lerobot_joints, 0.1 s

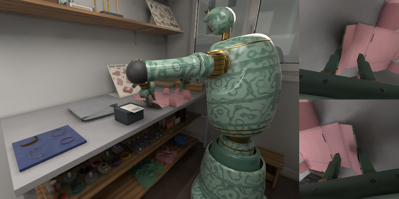R joints 106 62 -103 112 125 -69 61, 485 -211 44, -1 45 -89, 1 -89 -45, 40. L joints 101 62 -97 115 121 -70 67, 480 197 47, 1 -47 -88, 1 -88 47, 40. Torso joints 197. Base. Camera -100 876 338, 63 -71 -30, -75 -66 -2
{"right_j1.pos": 106.1, "right_j2.pos": 61.8, "right_j3.pos": -103.4, "right_j4.pos": 111.7, "right_j5.pos": 125.4, "right_j6.pos": -69.3, "right_j7.pos": 60.8, "right_grip.pos": 36, "left_j1.pos": 100.8, "left_j2.pos": 62.1, "left_j3.pos": -96.7, "left_j4.pos": 114.6, "left_j5.pos": 121.5, "left_j6.pos": -69.7, "left_j7.pos": 66.6, "left_grip.pos": 36, "t1.pos": 197.5, "forward.pos": 0.0, "left.pos": 0.0, "turn_left.pos": 0.0}

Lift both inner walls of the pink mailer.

{"right_j1.pos": 105.8, "right_j2.pos": 62.2, "right_j3.pos": -102.1, "right_j4.pos": 112.1, "right_j5.pos": 127.0, "right_j6.pos": -68.0, "right_j7.pos": 59.6, "right_grip.pos": 36, "left_j1.pos": 100.6, "left_j2.pos": 62.4, "left_j3.pos": -95.6, "left_j4.pos": 115.0, "left_j5.pos": 123.0, "left_j6.pos": -68.4, "left_j7.pos": 65.6, "left_grip.pos": 36, "t1.pos": 197.4, "forward.pos": 0.0, "left.pos": 0.0, "turn_left.pos": 0.0}
